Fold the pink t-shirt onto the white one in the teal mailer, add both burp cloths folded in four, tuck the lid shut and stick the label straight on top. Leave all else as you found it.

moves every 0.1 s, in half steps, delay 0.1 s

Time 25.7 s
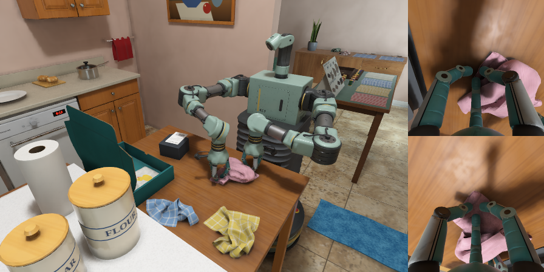C530 R512672460500600500538500592015t500485647i513508647m486508646e479599522 L553672474500600500504500400014t500515646i513493646m488493647e604614428

Rt500505500i495497500m503498501 Lt500496500i496502500m505503499
Rt500505500i495497499m503498500 Lt500495500i496502500m505503500
Rt500505500i494497499m504498500 Lt500495500i496502500m504502500
Rt500505500i494497499m504498500 Lt500495500i496502500m504502500
Rt500506499i494496499m504498500 Lt500495500i495503500m505503500
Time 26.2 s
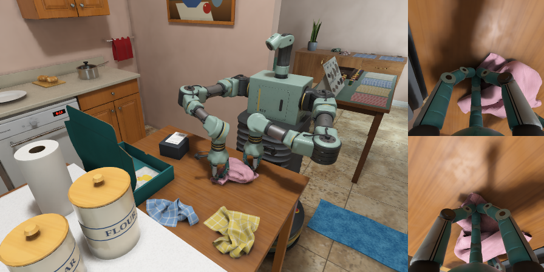C530 R512672460500600500538500592004t500491647i508505648m490506646e479599522 L553672474500600500504500400001t500509647i508495647m494497647e604614428

Rt500507499i497498498m500499500 Lt500494499i495503499m506503499
Rt500507496i491494495m505497497 Lt500493499i494504499
Rt500519489i477485483m520488486 Lt500495497i493504496m507504495
Rt500528480i465478469m531482474 Lt500483490i478513485m523513484
Rt500532476i462476461m535480467 L501500502t500472481i466520470m535521469
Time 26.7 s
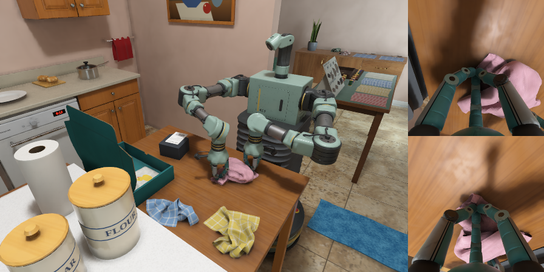C530 R512672460500600500538500592001t500494648i507506648m492505646e479599522 L553672474500600500504500400000t500507648i507496649m494496649e604614428

Lt500468476i462522461m539523460
Ri462477462
R501502502m532481469 Li463522462
R501502502m532482470 L501500502
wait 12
R499494503500502500500 L503492501498502501500
R497486504500506500500 L504484500498504501500
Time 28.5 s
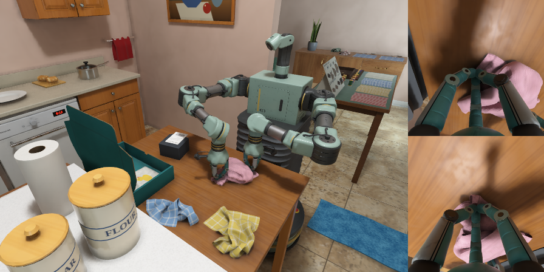C530 R512672460500600500539500592000t500494648i507505648m495503645e479599521 L553672475500600500504500400000t500505647i505497648m495497648e604615428

R496474504500510500500 L506472499500508500500
R495462507500512500500 L508460498500512500500
R496454509500514500500 L510454497500514500500
R496452509500514500500 L513452498500516500500
R495452507500514500500 L510452497500516500500
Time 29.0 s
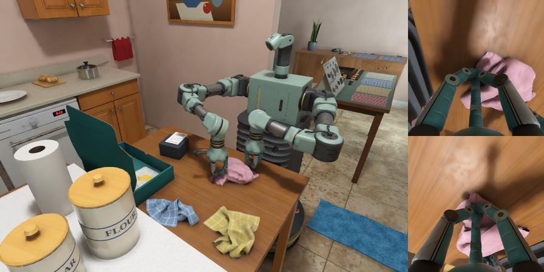C530 R510667461500600500544500590000t500494648i507505648m495503645e478596523 L554667474500600500498500400000t500505647i505497648m495497648e605610427

R493454508500514500500 L510454497500516500500
R494460505500514500500 L508460498500512500500t500491496i488507493m511507492
R496468506500510500500 L506468499500510500500
R498480505 Lt500492495i489507493m510506492
L503490501t500495497i493504495m507504495
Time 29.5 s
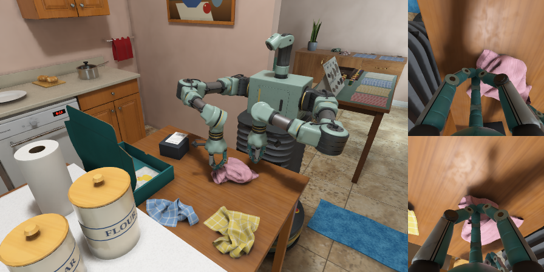C530 R509659462500600500553500585000t500494648i507505648m495503645e478592525 L555658473500600500488500401000t500506648i506496648m494496649e607604426

R501494502500502500500 Lt500494496i492505494m508505494
Lt500492495i489507493m511506493
Lt500496497i494504496m506503496
hold
hold
hold
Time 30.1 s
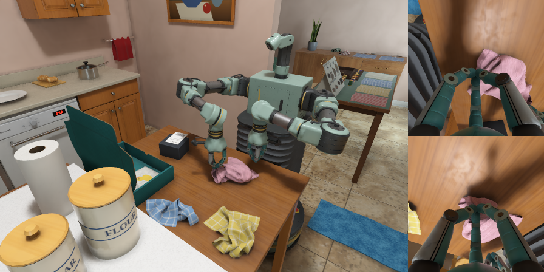C530 R509658462500600500554500584000t500494648i507505648m495503644e478591525 L556657473500600500487500401000t500507647i506496648m494496648e607603426

hold
hold
Li494503497
hold
hold
hold
hold
Lt500496498m506503497
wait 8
R495490503500502500500 L503496501
R487482504500506500500 L504496498t500501499i499501498m502501498
R477470507500510500500 L505494497t500511500i508496499m492495499
R471462510500512500500 L505494497t500518500i515491500m485491500
R468458512500514500500 L504492496t500517500i515491500m484491500
R466454513500514500500 L504492496m489494500
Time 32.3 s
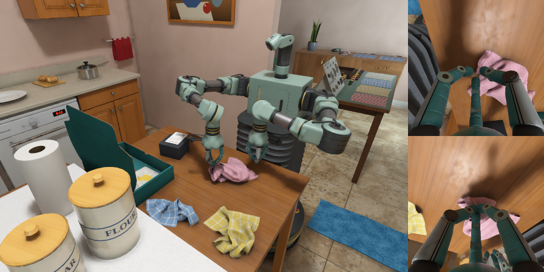C530 R505654463500600500558500581000t500494648i507505648m495503645e477589527 L556657472500600500487500401021t500520647i515491647m485490647e608602426

R463454512500516500500 L506492495
R463454512500516500500 L506492495t500501500i502499500
R463454512501516502500 L506492495
R465454511501514502500 L506492495t500499500i500501500m500501500
R463454512501514502500 L506494495m501501500
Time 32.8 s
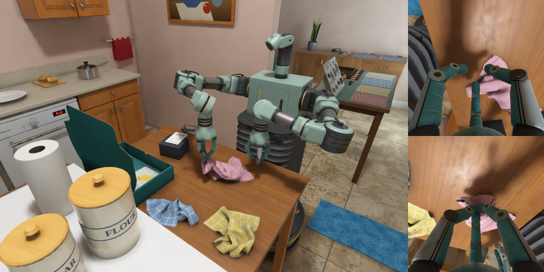C530 R498645465500600500567500574000t500494648i507505648m495503645e475584532 L557656471500600500487500401037t500527646i523487647m477486647e609601426

R465456511500514500500 L504494496i499501500
R470462511500514500500 L505494497
R477468507 L504494498
R487480506500506500500
R495488503
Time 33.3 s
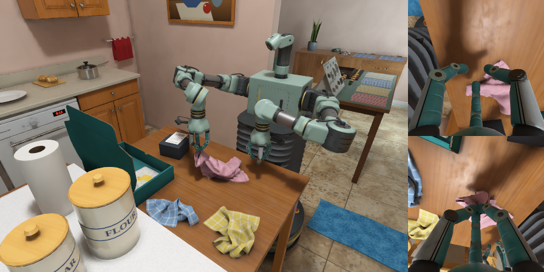C530 R491637467500600500573500568000t500494648i507504648m495503645e474579535 L558655470500600500487500401034t500526646i522488647m478487647e611601425

hold
hold
hold
hold
hold
L503498501
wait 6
L492500497t500498500i497501500m503502500
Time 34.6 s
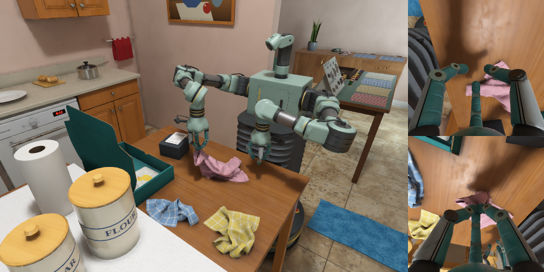C530 R490637467500600500574500568000t500494648i507504648m495503645e474578536 L558655470500600500487500401034t500526646i522488647m478487647e611601425

L482504491t500498499i496502498m504502498
L467508483t500489496i486508493m514508493
L456512475t500499500i497502499m503502499
L450514471t500493498i490506496m510506496
L447514471t500503503i506496504m494496504
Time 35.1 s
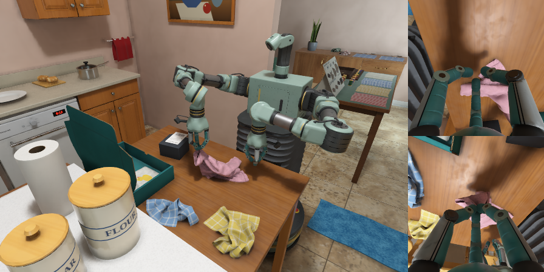C530 R490637467500600500574500568000t500494648i507504648m495503645e474578536 L552657467500600500487500401018t500520645i513492643m487492643e609601426

L447514471t500497500i498501500m502501500
L448514472t500504502i507496503m493496503
L454512476m495497502
L463510480i505497502m495497502
hold
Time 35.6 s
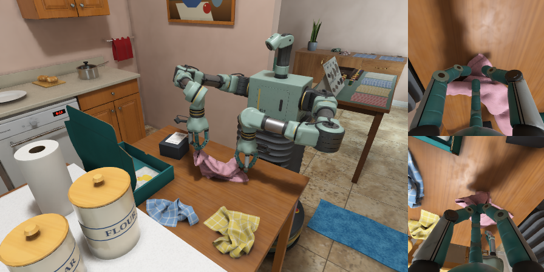C530 R490637467500600500574500568000t500494648i508504648m495503645e474578536 L541660461500600500487500401025t500521646i517490646m483490646e604602427

L491502496
hold
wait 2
L501502502
L501508502
L501518502
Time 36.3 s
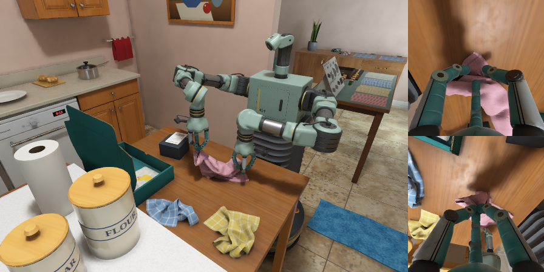C530 R490637467500600500574500568000t500494648i508504648m495503645e474578536 L539661460500600500487500401027t500522646i519489647m481489646e602603428

L501526502
L501530502
L501532502
L501532502
L501532502
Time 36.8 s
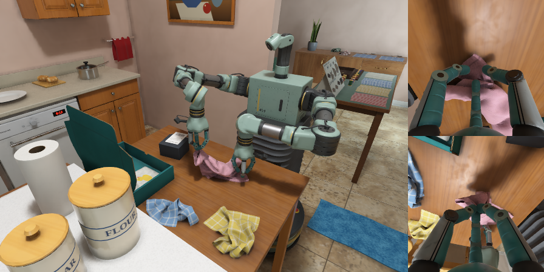C530 R490637467500600500574500568000t500494648i508504648m495503645e474578536 L539666460500600500487500401027t500522646i519489647m481489646e602606428

L501528502
L501522502
hold
hold
hold
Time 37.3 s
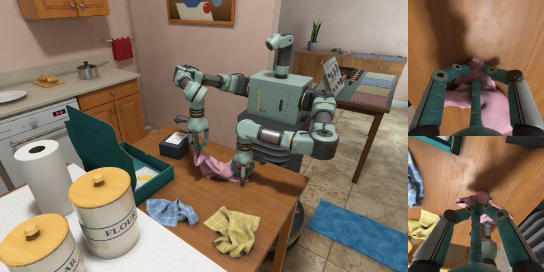C530 R490637467500600500574500568000t500494648i508504648m495503645e474578536 L539672460500600500487500401027t500522646i519489647m481489646e602610428

hold
hold
Lt500495500i496503500m504502500
hold
Lt500495500i496503500m504502500
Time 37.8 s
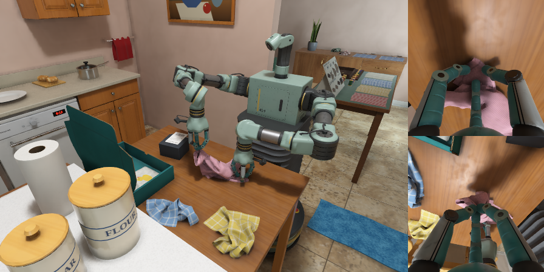C530 R490637467500600500574500568000t500494648i508504648m495503645e474578536 L539672460500600500487500401023t500520647i517490647m483490647e602610428

Lt500495500i495502500m504503500
Lt500495500i495502500m504503500
Lt500495500i495502500m504503500
L503498501t500495500i495503500m505502500
Lt500495500i495503500m505502500
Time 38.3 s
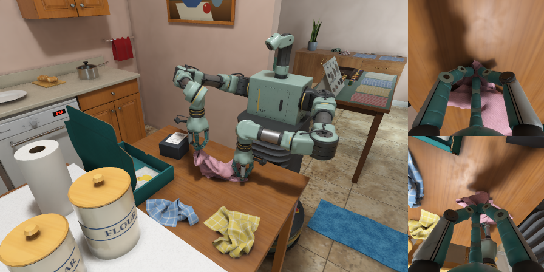C530 R490637467500600500574500568000t500494648i508504648m495503645e474578536 L539672460500600500487500401009t500512647i511493647m488494647e602610428

Lt500495500i495503500m505503500
Lt500495500i495504500m505503500
Lt500494499i494504499m506504499
Lt500496498i497502498m507504498
Li495503498m505503498
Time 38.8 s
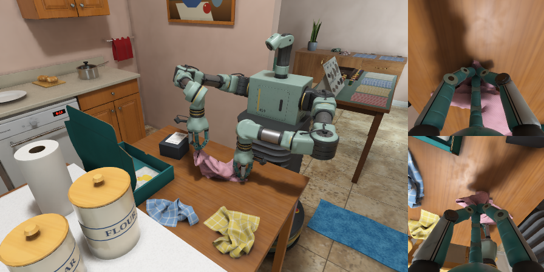C530 R490637467500600500574500568000t500494648i508504648m495503645e474578536 L539672460500600500487500401003t500509649i508495649m492495649e602610428

Lt500483491i480512487m519511487
Lt500473483i468519474m531518474
Lt500466476i461523461m538522462
Lm537522463
Lm535522464
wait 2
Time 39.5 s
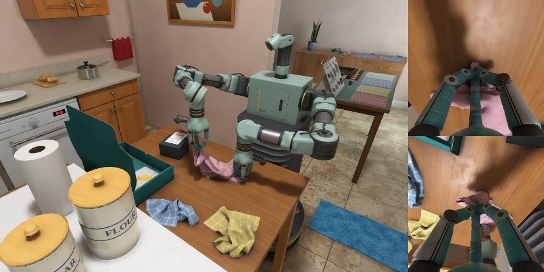C530 R490637467500600500574500568000t500494647i508504648m495503645e474578536 L539672460500600500487500401000t500508648i505494648m494495647e602610428

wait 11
L503490501500502500500
L506482499
L509466496500504500500
L513456494500506500500
L512448492500508500500
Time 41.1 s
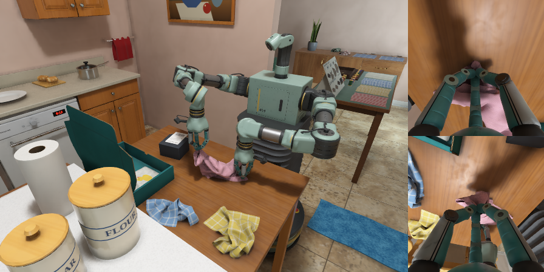C530 R490637467500600500574500568000t500494647i508504648m495503645e474578536 L540669459500600500485500401000t500508648i505494648m494495647e602609428

L514446493500508500500
L513444494500508500500
L514446493500508500500
L511454495
L509464496500504500500
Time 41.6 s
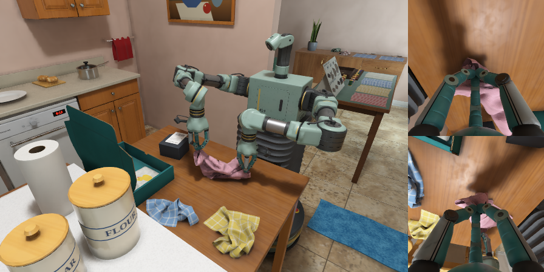C530 R490637467500600500574500568000t500494647i508504648m495503645e474578536 L542658458500600500480500402000t500508648i505494648m494495647e605601427

L505476497
L504486498500502500500
hold
L503496501
hold
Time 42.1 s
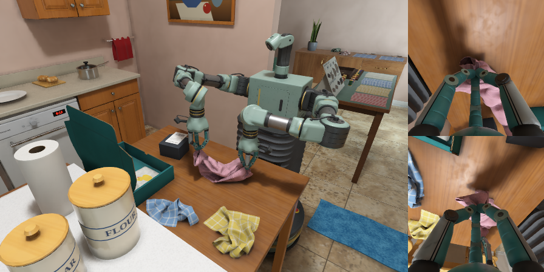C530 R490637467500600500574500568000t500494648i508504648m495503645e474578536 L543655457500600500478500402000t500508648i505494648m494495647e606598427

hold
hold
hold
hold
hold
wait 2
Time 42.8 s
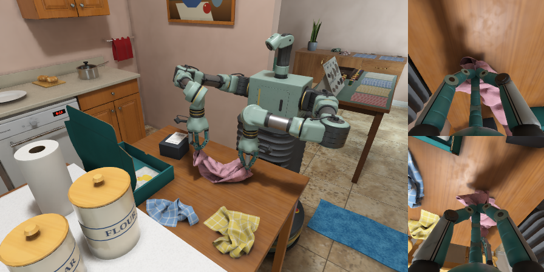C530 R490637467500600500574500568000t500494648i508504648m495503645e474578536 L543655457500600500478500402000t500508648i505494648m494495647e606598427

hold
Li465524463
hold
hold
hold
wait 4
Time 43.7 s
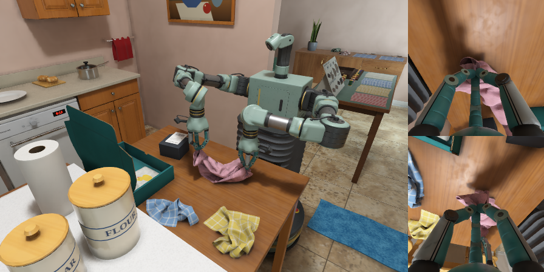C530 R490637467500600500574500568000t500494648i508504648m495503645e474578536 L543655457500600500478500402000t500508648i505494648m494495647e606598427

hold
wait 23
R502492508498506501500 L504484498498504501500
R500486513498510501500 L504468494498508501500
R499476521496518502500 L505446488496514502500
R499468525495524503500 L508430485496518502500
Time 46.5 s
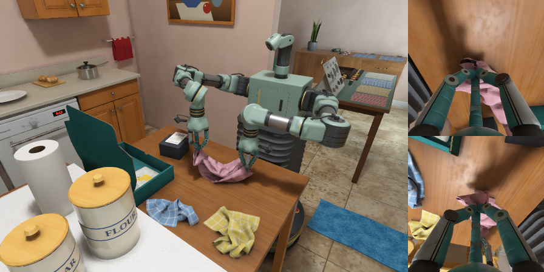C530 R490636468500600500575500566000t500494647i508504648m495503645e474578537 L543653456500600499476499403000t500508648i505494648m494495647e607596427

R498460528495528503500 L509418482495522503500
R499454530495528503500 L508414480495524503500
R498452528495528503500 L508414480495524503500
R498450528496530502500 L508414480495524503500
R499448525495530503500 L508414480495524503500
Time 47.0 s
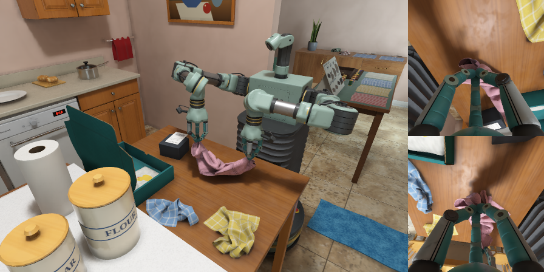C530 R490629473498600496586504551000t500494647i508504648m495503644e472574543 L544638452498600496462496407000t500508648i505494648m494495647e610584428

R501446524496530502500 L508412480495522503500
R501444524495530503500m530482471 L507412483495522503500
R500440522493530504500 L507412483493522504500
R502436521490530503500t500530477 L508412485491522504500
R503434519490530503500 L508412485490522503500
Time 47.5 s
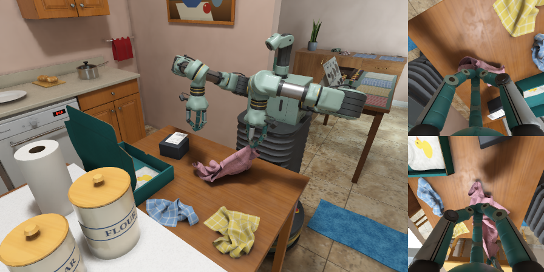C530 R489618477495600493595507531000t500495647i507501648m500505643e472569548 L545620448495600493448492415000t500508648i504494648m494495647e614572431

R503430519489532501500m526480473 L508412485490522503500
R502426517489532501500 L508412485488522504500
R502422517489532501500 L508412485488522504500
R502418517487532502500t500525482i466485471m521484480 L508412485488522504500
R504416516487532502500t500519487i473489480m515488487 L508412485488520504500
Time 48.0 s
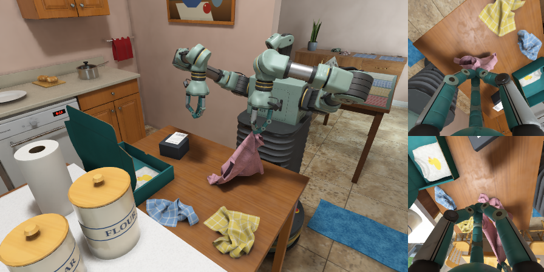C530 R489604481491599487599510509000t500495647i508500648m500505643e473562554 L546603444491599487436484425000t500508648i504494648m494495647e618560436

R504414516487530502500t500512492i481494488m508492494 L507412487488520504500
R504412513490530503500t500505496i489499494m500497499 L507414487488520504500
R504414513490528503500t500503497i493501496m497499501 L505418488490520503500
R504426509492526502500t500503498 L504430491490518503500
R504440507492520502500t500503498 L504446494493514504500
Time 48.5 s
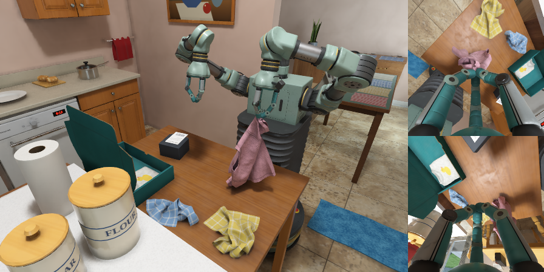C530 R489587483486597481598511486000t500493647i508502648m497505644e478553558 L547585441486597481426477437000t500508648i504494648m494495647e622550442

R503462505i493500497m500499500 L503466496
L504482498
hold
hold
Rt500503498
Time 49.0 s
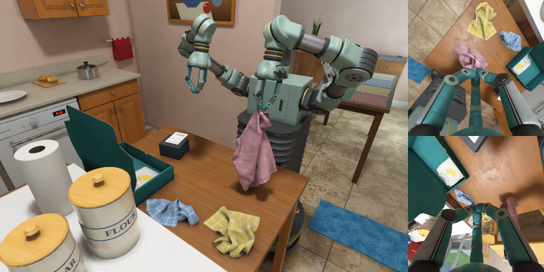C530 R489579484484597479597511477000t500493646i508503647m496506644e481549559 L547579440484596479423474442000t500508648i504494648m494495647e623546445

hold
hold
hold
hold
hold
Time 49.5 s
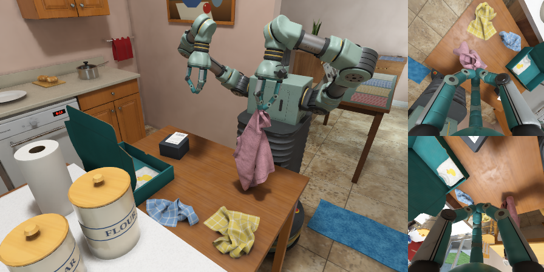C530 R489579484484597479597511477000t500493646i508503647m495506645e481549559 L547578440484596479423474442000t500508648i504494648m494495647e623546445

hold
Rm501498500
hold
hold
hold
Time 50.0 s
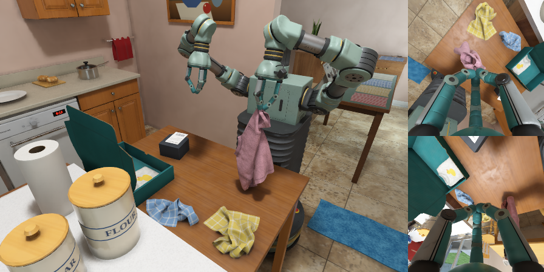C530 R489579484484597479597511477000t500493646i508503647m495506645e481549559 L547579440484596479423474442000t500508648i504494648m494495647e623546445

hold
hold
Ri494500497
hold
hold
hold
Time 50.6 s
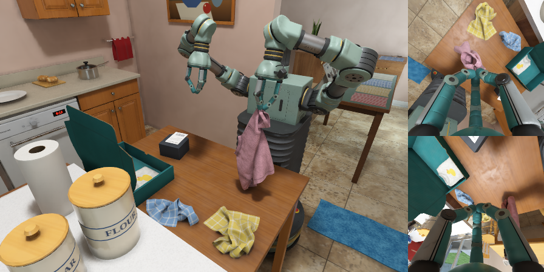C530 R489579484484597479597511477000t500493646i508503647m495506645e481549559 L547579440484596479423474442000t500508647i504494648m494495647e623546445

hold
hold
hold
hold
R503504501500494500500
R504512498497486499500t500497499i499503499m497500500 L501496502500502500500
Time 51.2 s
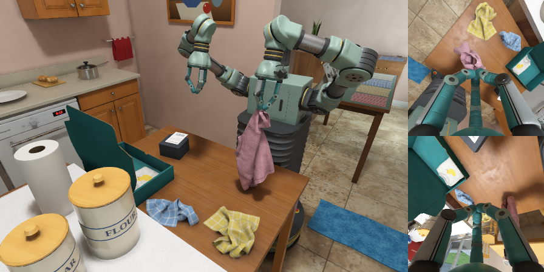C530 R489579484484597479597511477000t500493646i508503647m495506645e481549559 L547579440484596479423474442000t500508647i504494648m494495647e623546445

R504526496496474500500t500486500i509509500m488505501 L501494502
R504534496493466499500t500478500i517513500m482509501 L501492502499504498500
R505540493493460499500t500481500i517510500m484509501 L504490503
R508540494493458499500t500489500i511506500 L504490503
R507542492493456499500t500497500 L504490503500502500500
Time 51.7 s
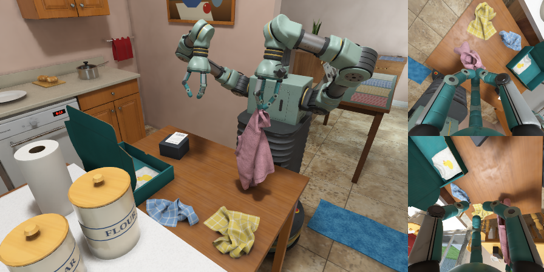C530 R490584483488596474599510494034t500474646i521514647m481513646e476554560 L547578440484597479422475443000t500508647i504494648m494495647e622545445

R509542491493456499500i501500500m498500500 L503490501500504500500
R509542491493456499500 L503490501
R511542490493456499500 L501490502500504500500
R511542490493456499500t500501501i499499500
R512540492493456499500 L503492501499504498500
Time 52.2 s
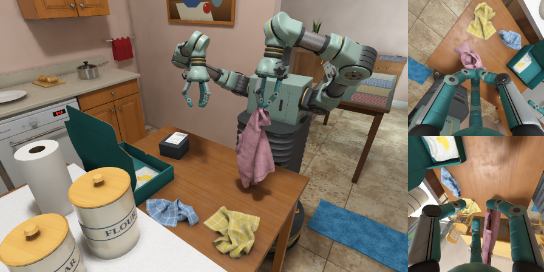C530 R491594480498594467596511524042t500471646i525516647m476514646e471563561 L547576440484597480420475445000t500507647i504494648m494495647e622545446

R511540490493458499500i499499500 L503492501
R513540489493458499500t500501500 L503490501497504499500
R513540489493456499500 L504490503
R514540488493456499500i500499500 L503490501500504500500
R514540488493456499500 L503492501500504500500
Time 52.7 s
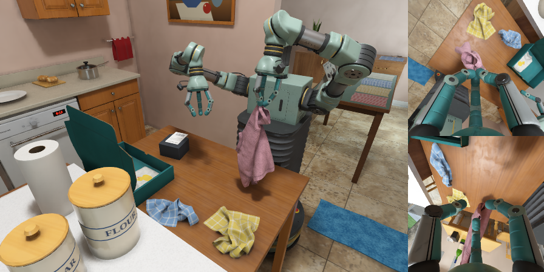C530 R494602478509593464584512552040t500472647i524515647m476514646e467572562 L547575440484596479419475447000t500507647i504494648m494495647e622544447

R514540488493458499500 L503492501
R514540488490458498500 L504492503500504500500
R514538488487460500500 L504490503499504498500
R514538488482460500500 L504490503499506498500
R515538490478462500500 L503490501497506499500
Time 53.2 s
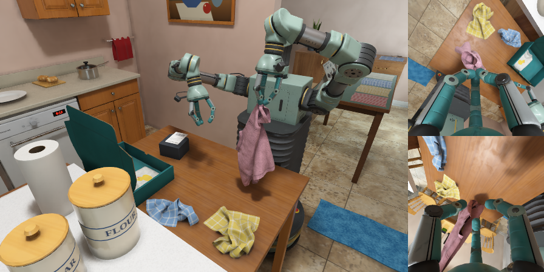C530 R496611475521590463565515574040t500472647i524514647m476514646e464580561 L547574440484597480417476449000t500507647i504494648m494495647e622543448

R517540489475464499500 L503490501497506499500
R517540489472466498500 L503490501497506499500
R519540488472466498500 L503490501499506498500
R520538486471466501500 L503492501500508500500
R520538486471466501500 L503492501500508500500
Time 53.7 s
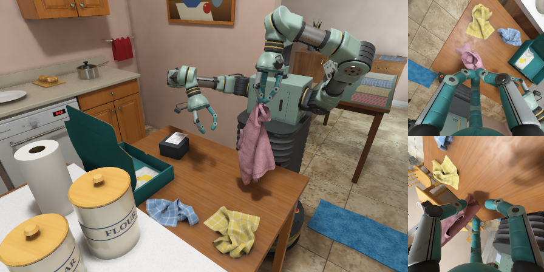C530 R500619472532583455544529585040t500472647i524514647m476514646e461590563 L547572440484596479415476453000t500507647i504494648m494495647e622542449

R521538485471466501500 L503492501
R522540487472466498500 L504490503499506498500
R524538486472466498500 L504490503499506498500
R523538484472466498500 L504490503499508498500
R523538484473466500500 L503490501499506498500
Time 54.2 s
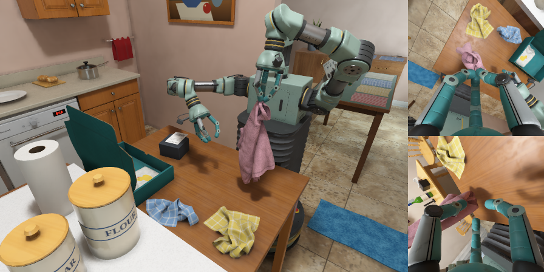C530 R504628469544574449523546586040t500472647i524514647m476514646e460602565 L547571440484597480413476457000t500507647i504494648m494495647e622541449

R525538483473466500500 L504490500497506499500
R527538482473466500500 L504492500497506499500
R527538482471466501500 L503492501497508499500
R527536482473466500500 L503492501499508498500
R524530486475472499500 L504492503
